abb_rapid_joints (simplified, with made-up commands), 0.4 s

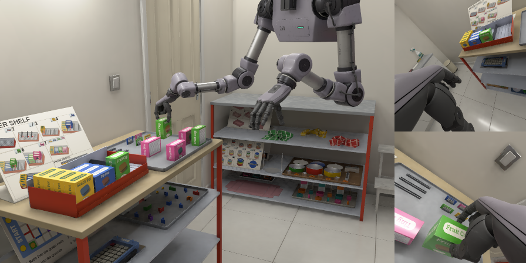R joints 12 13 75 -19 -68 61, 508 -457 151, -2 0 -100, 54 -84 -1, 23, tips 14 20 124, 23 72 126, 5 43 68, -11 40 61, -27 38 55. L joints -13 3 133 2 -82 2, 380 280 268, 0 0 -100, -100 0 0, 96, tips 15 12 123, 26 -105 124, 5 -106 125, -16 -106 122, -40 -102 103. Torso joints 737. Base. Camera 1092 1321 558, -39 -89 -25, -92 40 -1
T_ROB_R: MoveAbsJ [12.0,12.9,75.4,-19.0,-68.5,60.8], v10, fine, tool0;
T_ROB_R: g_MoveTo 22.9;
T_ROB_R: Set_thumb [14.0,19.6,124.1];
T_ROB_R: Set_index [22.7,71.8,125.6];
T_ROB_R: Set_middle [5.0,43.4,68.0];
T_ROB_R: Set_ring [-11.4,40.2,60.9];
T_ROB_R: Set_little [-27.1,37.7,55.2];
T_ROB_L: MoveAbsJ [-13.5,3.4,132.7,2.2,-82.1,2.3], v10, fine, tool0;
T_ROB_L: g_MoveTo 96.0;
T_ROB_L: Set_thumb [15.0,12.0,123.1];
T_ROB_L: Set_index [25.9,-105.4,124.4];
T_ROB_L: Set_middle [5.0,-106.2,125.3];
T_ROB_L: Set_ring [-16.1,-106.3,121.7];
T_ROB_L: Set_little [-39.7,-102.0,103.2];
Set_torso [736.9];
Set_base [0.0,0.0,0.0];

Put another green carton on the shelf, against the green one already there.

T_ROB_R: MoveAbsJ [28.0,10.4,66.9,-18.1,-86.7,57.1], v200, fine, tool0;
T_ROB_R: g_MoveTo 8.1;
T_ROB_R: Set_thumb [17.1,34.2,121.1];
T_ROB_R: Set_index [21.7,56.8,121.6];
T_ROB_R: Set_middle [5.0,43.4,64.1];
T_ROB_R: Set_ring [-11.5,41.3,56.9];
T_ROB_R: Set_little [-27.2,38.7,52.6];
T_ROB_L: MoveAbsJ [-13.5,3.3,132.7,2.1,-82.1,2.3], v10, fine, tool0;
